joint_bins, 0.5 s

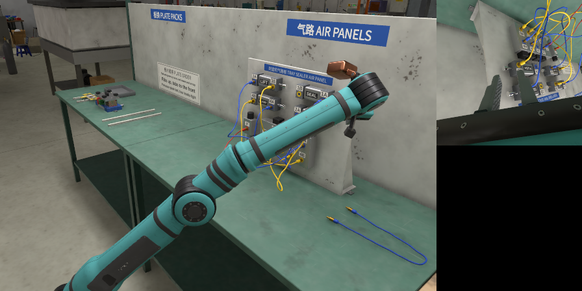R joints 12 41 19 52 102 -62, 987 -22 1222, 28 73 -63, -93 36 0, 28. Base. Camera 318 -902 1597, 25 88 -41, 96 -28 0

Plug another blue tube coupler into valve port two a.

135 128 176 132 134 61 64 128 128 128
